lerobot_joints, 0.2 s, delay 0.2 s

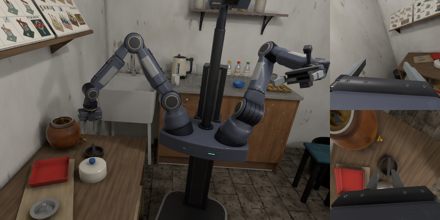R joints 65 16 8 103 -28 42 -86, 244 -580 157, -4 -12 -99, -73 69 -6, 36. L joints 9 -37 -19 118 57 61 67, 320 283 567, 83 -55 -7, -53 -74 -41, 110. Torso joints 574. Base. Camera 1146 65 756, -88 -24 -41, -28 96 6
{"right_j1.pos": 64.9, "right_j2.pos": 16.5, "right_j3.pos": 7.9, "right_j4.pos": 103.2, "right_j5.pos": -27.9, "right_j6.pos": 41.5, "right_j7.pos": -85.7, "right_grip.pos": 33, "left_j1.pos": 9.1, "left_j2.pos": -37.4, "left_j3.pos": -19.1, "left_j4.pos": 117.7, "left_j5.pos": 56.5, "left_j6.pos": 60.7, "left_j7.pos": 66.6, "left_grip.pos": 100, "t1.pos": 574.1, "forward.pos": 0.0, "left.pos": 0.0, "turn_left.pos": 0.0}

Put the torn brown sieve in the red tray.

{"right_j1.pos": 64.7, "right_j2.pos": 15.9, "right_j3.pos": 5.1, "right_j4.pos": 94.2, "right_j5.pos": -42.4, "right_j6.pos": 41.8, "right_j7.pos": -99.8, "right_grip.pos": 33, "left_j1.pos": 9.1, "left_j2.pos": -37.4, "left_j3.pos": -19.1, "left_j4.pos": 117.7, "left_j5.pos": 56.5, "left_j6.pos": 60.8, "left_j7.pos": 66.6, "left_grip.pos": 100, "t1.pos": 574.1, "forward.pos": 0.0, "left.pos": 0.0, "turn_left.pos": 0.0}
